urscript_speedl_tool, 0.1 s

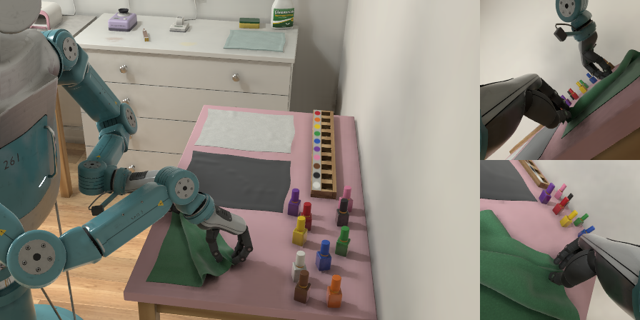R -6 784 932, -1 100 -1, 99 1 16, 18, tips 15 31 124, 21 65 126, 4 64 125. L -116 765 1088, 76 64 -10, -64 77 8, 0, tips 17 -33 124, 21 -46 124, 4 -42 123. Base. Camera 1560, 1 51 86, 100 -3 0

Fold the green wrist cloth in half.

speedl(in_tool([0.000, 0.000, 0.000, 0.00, 0.00, 0.00]), a=5) # right
rq_move(255) # right
set_thumb([0.012, 0.111, -0.063]) # right
set_index([0.000, -0.086, -0.034]) # right
set_middle([0.000, -0.044, -0.012]) # right
speedl(in_tool([0.000, 0.000, 0.000, 0.00, 0.00, 0.00]), a=5) # left
rq_move(255) # left
set_thumb([0.000, 0.000, 0.000]) # left
set_index([0.000, 0.000, 0.000]) # left
set_middle([0.000, 0.000, 0.000]) # left
set_base([0.000, 0.000, 0.00])
